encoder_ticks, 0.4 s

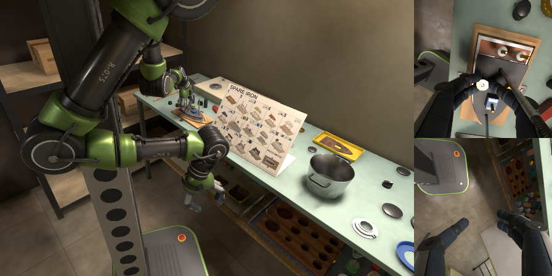R joints -3 -48 130 0 -104 1, 161 -216 152, 31 1 -95, 95 4 31, 49, tips 0 -34 146, 12 32 147, -12 32 147. L joints 63 -6 87 25 -49 138, 286 552 54, -2 -1 -100, 85 53 -2, 12, tips 0 17 144, 12 -11 145, -12 -13 146. Torso joints 827. Base. Camera -28 -694 775, 28 76 -59, 95 -31 4
2015,1500,3530,2050,863,2056,49,0,-34,146,12,32,147,-12,32,147,2766,1981,3033,2336,1495,3613,12,0,17,144,12,-11,145,-12,-13,146,827,0,0,2048

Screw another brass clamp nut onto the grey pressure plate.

2016,1500,3530,2050,863,2055,50,0,-34,146,12,33,147,-12,33,147,2821,2061,2946,2505,1152,3052,0,0,14,143,12,-9,145,-12,-10,145,827,0,0,2048
